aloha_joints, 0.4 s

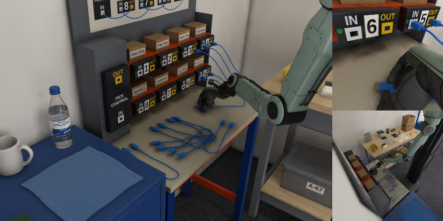R joints 30 12 75 23 -46 12, 660 -210 -2, 33 38 -86, 76 -66 0, 9, tips 23 36 128, 24 76 131, 8 53 89, -14 49 80. Torso joints 735. Base. Camera -176 830 714, 63 -61 -48, -69 -72 2
[0.521, 0.215, 1.308, 0.399, -0.798, 0.201, 0.08, 0.023, 0.036, 0.128, 0.024, 0.076, 0.131, 0.008, 0.053, 0.089, -0.014, 0.049, 0.080, 0.735, 0.000, 0.000, 0.000]

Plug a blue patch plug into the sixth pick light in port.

[0.521, 0.211, 1.327, 0.393, -0.814, 0.210, 0.02, 0.022, 0.039, 0.129, 0.025, 0.069, 0.131, 0.008, 0.053, 0.089, -0.014, 0.049, 0.079, 0.735, 0.000, 0.000, 0.000]
